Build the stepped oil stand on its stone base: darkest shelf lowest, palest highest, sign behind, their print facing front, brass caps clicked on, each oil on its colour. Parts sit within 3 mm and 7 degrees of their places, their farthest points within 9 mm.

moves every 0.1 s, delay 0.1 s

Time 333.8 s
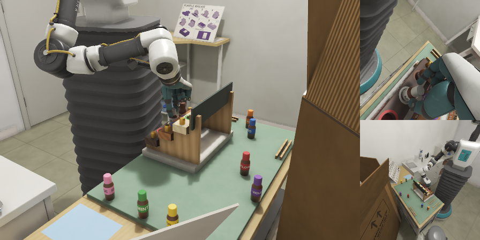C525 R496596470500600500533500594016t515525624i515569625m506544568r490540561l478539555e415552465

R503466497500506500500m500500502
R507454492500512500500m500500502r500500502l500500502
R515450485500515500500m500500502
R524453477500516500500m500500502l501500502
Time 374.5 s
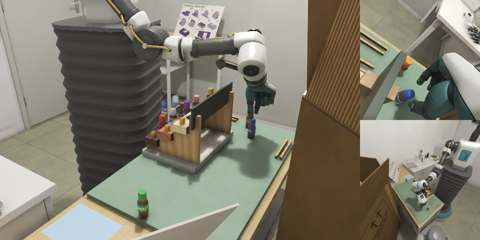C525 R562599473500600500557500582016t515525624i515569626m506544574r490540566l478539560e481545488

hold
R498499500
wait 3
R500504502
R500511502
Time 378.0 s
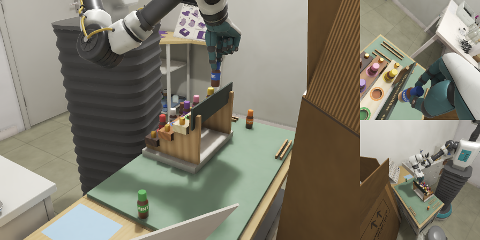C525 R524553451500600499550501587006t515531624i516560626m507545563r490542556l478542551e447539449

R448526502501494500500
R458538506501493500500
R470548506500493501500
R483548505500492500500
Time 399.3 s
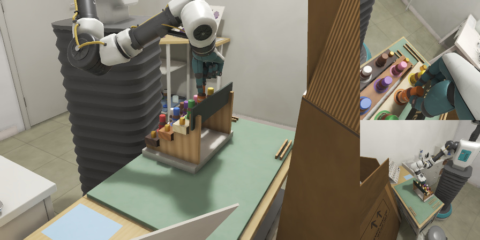C525 R518572457500600500534500594006t515531624i516560626m506545562r490543556l478542551e442547457

R500508502
R500509502
R499508501
R499507501
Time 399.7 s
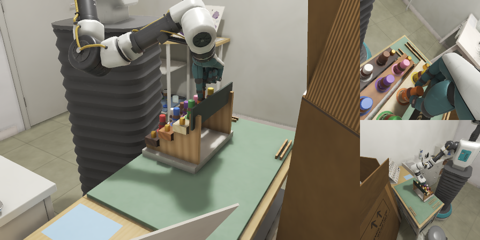C525 R518576457500600500534500594006t515531624i516560626m506545562r490543556l478542551e442549459

hold
hold
hold
Rt501506498i500494498
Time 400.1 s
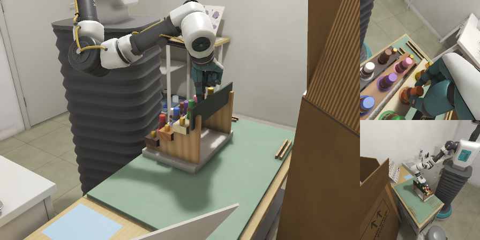C525 R518578457500600500534500594006t515531624i516560626m506545562r490543556l478542551e441549460

Rt500499500i500499500
Rt500498500i500502500
R500499501t500496500i500504500
Rt500494500i500509500m500500502r500499502l500499501
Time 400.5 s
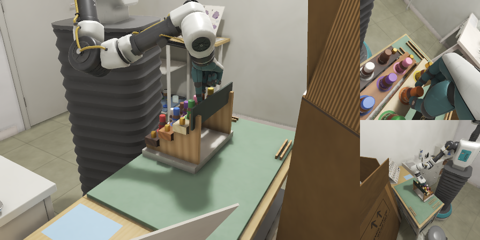C525 R518578457500600500534500594009t515529624i516561626m506545562r490543556l478542551e441549460

Rt500494500i499508500m500497504r501497503l501497503
Rt500498500i499505500m500500506r500498506l501498505
Rt500501500m500498508r500499504
R500494501m500500507r500500503l500500503
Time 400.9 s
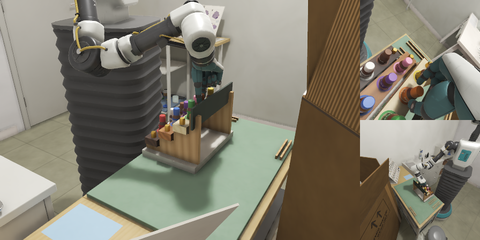C525 R518578457500600500534500594018t515524624i515569626m506544567r490540560l479539554e441549460

R500485501m500500505r500500502l500501503
R499475505t500499500i500501499m500500502r500500502
R498467511m500501502r500500502l500500502
R496464519r500500502
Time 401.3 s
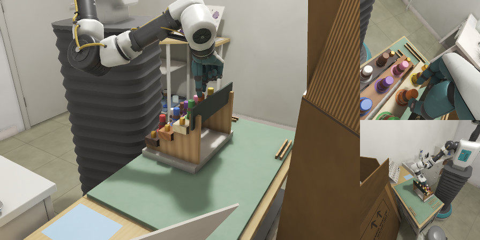C525 R518572458500600500534500594016t515525624i515569625m506543573r490540563l478540558e442548458

R495465525r500500502l500500501
R495471527r500500502l501500501
R496480523
R497488516
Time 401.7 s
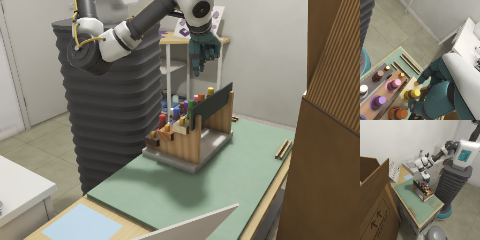C525 R516560467500600500534500594018t515524624i515570625m506544574r490540565l478540559e442547457

R499494508
hold
hold
R500499501
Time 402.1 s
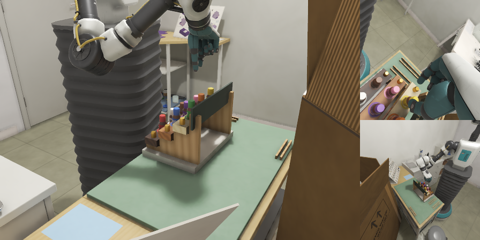C525 R515558469500600500534500594018t515524624i515570625m506544574r490540566l479540559e443547458

hold
hold
R500499502
hold
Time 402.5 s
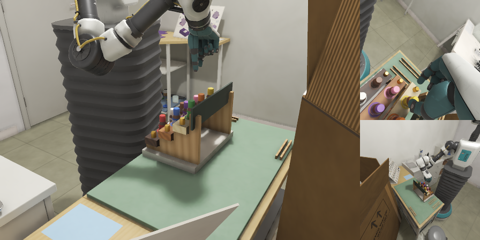C525 R515558469500600500534500594018t515524624i515570625m506544574r490540566l479540559e443547458

hold
hold
hold
hold
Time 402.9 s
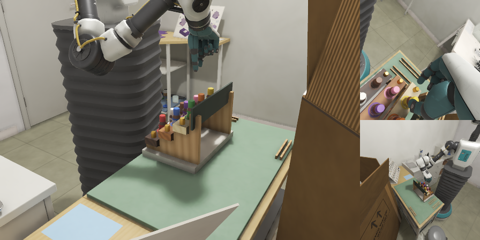C525 R515558470500600500534500594018t515524624i515570625m506544574r490540566l479540559e443548458

done
